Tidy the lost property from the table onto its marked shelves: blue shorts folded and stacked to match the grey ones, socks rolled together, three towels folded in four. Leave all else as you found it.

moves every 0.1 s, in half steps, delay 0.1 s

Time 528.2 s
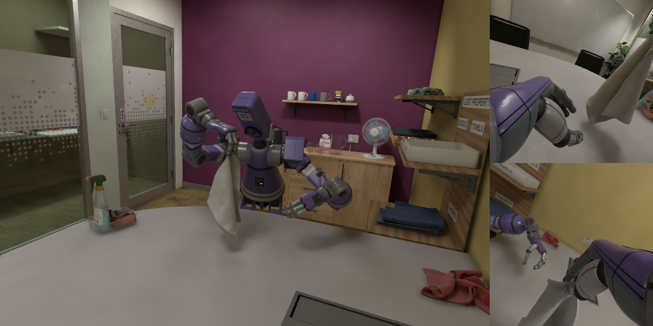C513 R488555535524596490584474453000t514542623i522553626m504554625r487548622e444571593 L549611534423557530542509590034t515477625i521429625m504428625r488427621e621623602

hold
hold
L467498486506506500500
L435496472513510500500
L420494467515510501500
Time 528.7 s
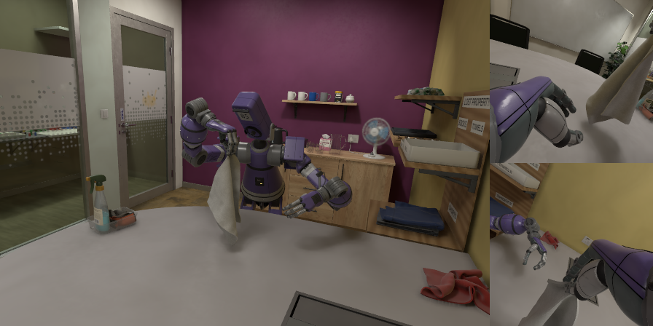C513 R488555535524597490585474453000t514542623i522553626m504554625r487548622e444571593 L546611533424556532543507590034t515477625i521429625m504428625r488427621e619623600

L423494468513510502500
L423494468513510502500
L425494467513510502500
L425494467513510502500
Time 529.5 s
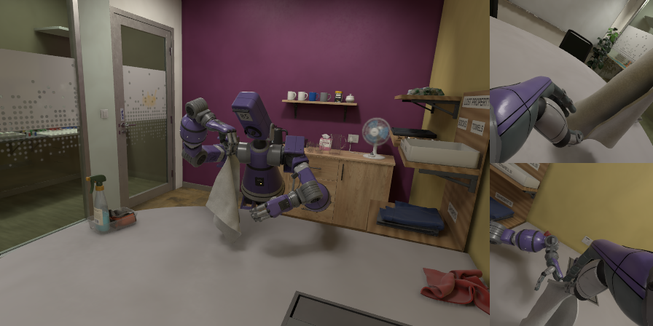C513 R488555535524597490584474453000t514542623i522553626m504554625r487548622e444571593 L514610522430547554557491582034t515477625i521429625m504428625r488427621e591615578

L462526530
L461524529
L463524526
L478514516
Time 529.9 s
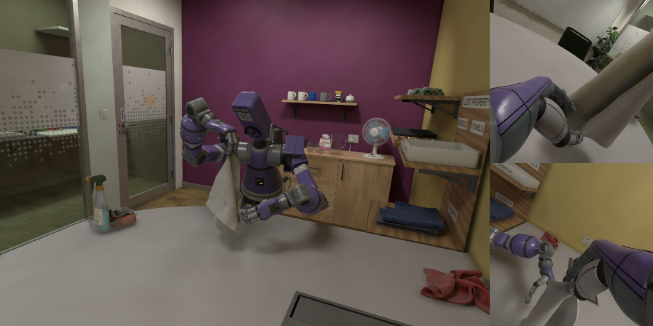C513 R488555535524596490584474453000t514542623i522553626m504554625r487548622e444571593 L506615528429546553556491582034t515478625i521429625m504429625r488428621e589621581

hold
hold
hold
hold
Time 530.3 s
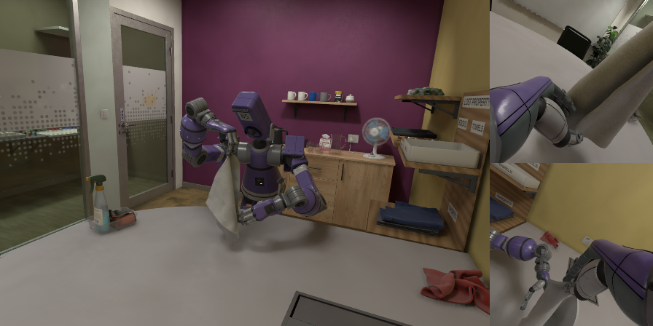C513 R488555535524596490585474453000t514542623i522553626m504554625r487548622e444571593 L503617530429546553556491582034t515478625i521429625m504429625r488428621e589623582

hold
hold
hold
hold
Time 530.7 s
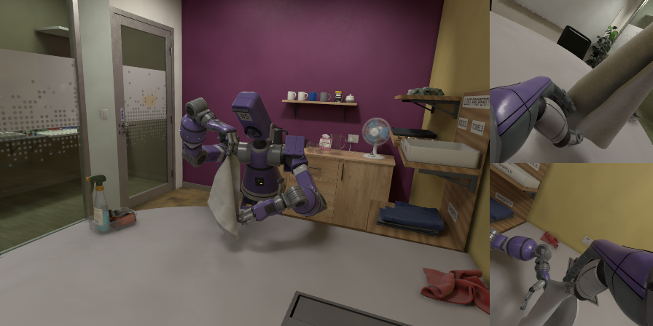C513 R488555535524596490584474453000t514542623i522553626m504554625r487548622e444571593 L503617530429546553556491582034t515478625i521429625m504429625r488428621e589623582

hold
hold
hold
hold
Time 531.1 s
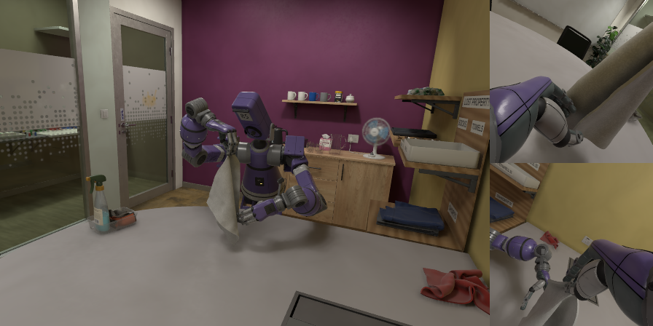C513 R488555535524596490584474453000t514542623i522553626m504554625r487548622e444571593 L503617530429546553556491582034t515478625i521429625m504429625r488428621e589623582

hold
hold
hold
hold
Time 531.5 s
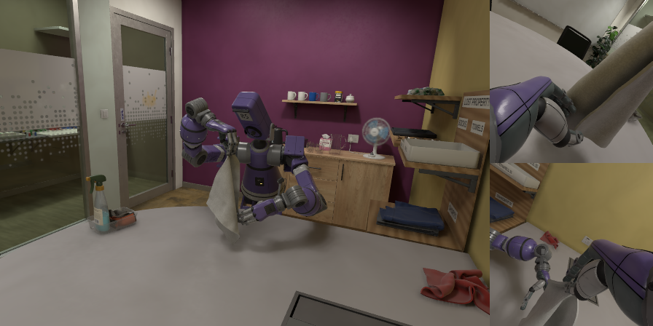C513 R488555535524596490584474453000t514542623i522553626m504554625r487548622e444571593 L503617530429546553556491582034t515478625i521429625m504429625r488428621e589623582

hold
hold
hold
hold
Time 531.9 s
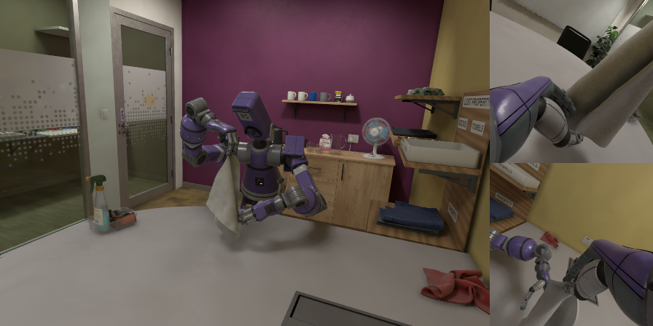C513 R488555535524596490584474453000t514542623i522553626m504554625r487548622e444571593 L503617530429546553556491582034t515478625i521429625m504429625r488428621e589623582

hold
L489506506t500499500i500501500
L481512513m500501500r500501500
L478514516
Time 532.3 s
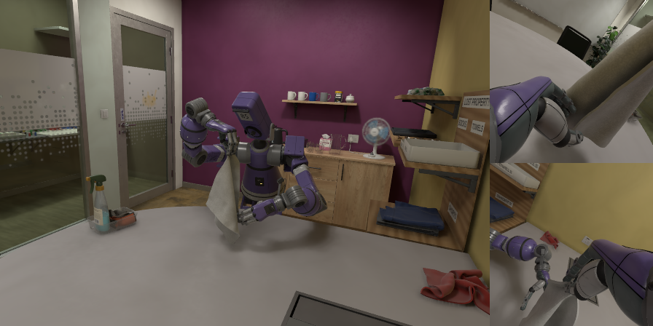C513 R488555535524596490585474453000t514542623i522553626m504554625r487548622e444571593 L502617531429546553556491582033t515478625i521429625m504429625r488428621e588623582

L477512514t500498500r500502500
L477512514t500499500r500501500
L477512514i500501500m500501500
L478512516
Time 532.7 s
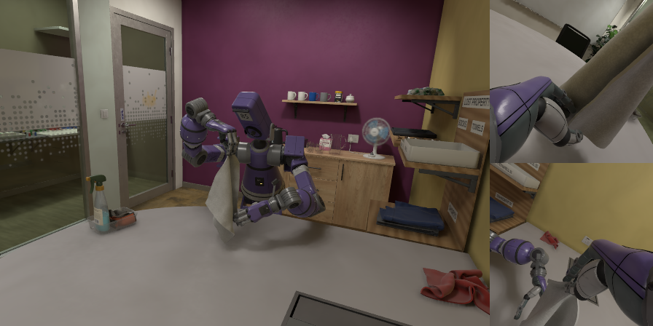C513 R488555535524596490584474453000t514542623i522553626m504554625r487548622e444571593 L498620534429546553556491582031t515476625i521430625m504430625r488430621e587626584

L479512514
L486508509
hold
hold
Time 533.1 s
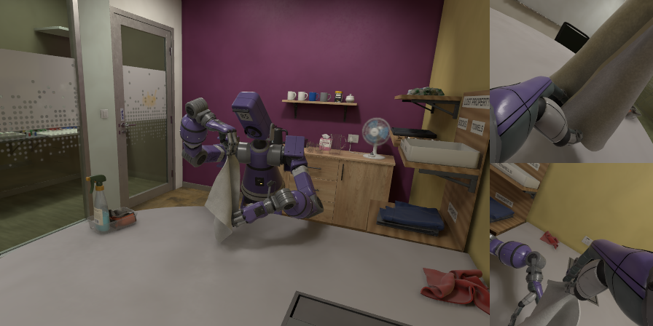C513 R488555535524596490584474453000t514542623i522553626m504554625r487548622e444571593 L494622537429546553556491582030t515476625i521431625m504431625r488430621e585628585

Lt500498500i500502500m500502500r500502500
Lt500495499m500501500r500506500
Lt500497500m500502500r500501500
Lt500495499i500502500r500505500
